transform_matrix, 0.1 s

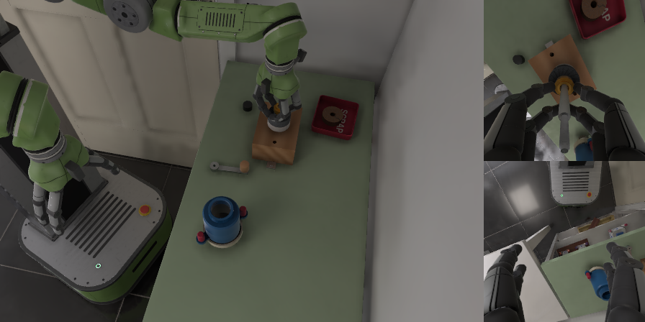R 373 -109 236, 0 0 -100, 0 100 0, 126, tips 18 -74 147, 18 74 147, -18 74 147, -18 -74 147. L 548 325 143, 0 2 -100, 98 -19 0, 25, tips 19 20 147, 18 -21 147, -18 -6 142, -18 7 143. Base. Camera 824 -255 918, -29 45 -84, 85 53 0
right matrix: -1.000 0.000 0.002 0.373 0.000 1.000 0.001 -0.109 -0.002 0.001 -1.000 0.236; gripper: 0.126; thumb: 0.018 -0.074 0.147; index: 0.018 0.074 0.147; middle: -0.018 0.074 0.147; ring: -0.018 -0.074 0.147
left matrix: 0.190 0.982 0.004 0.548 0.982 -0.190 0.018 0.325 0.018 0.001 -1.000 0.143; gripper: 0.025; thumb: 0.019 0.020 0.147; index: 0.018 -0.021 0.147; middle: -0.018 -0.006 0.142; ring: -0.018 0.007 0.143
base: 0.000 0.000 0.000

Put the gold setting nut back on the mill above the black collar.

right matrix: -1.000 0.000 0.003 0.374 0.000 1.000 0.001 -0.108 -0.003 0.001 -1.000 0.236
left matrix: 0.636 0.772 0.011 0.540 0.772 -0.636 0.013 0.331 0.018 0.000 -1.000 0.142; gripper: 0.010; thumb: 0.019 0.006 0.142; index: 0.018 -0.003 0.140; middle: -0.018 -0.002 0.140; ring: -0.018 0.005 0.141
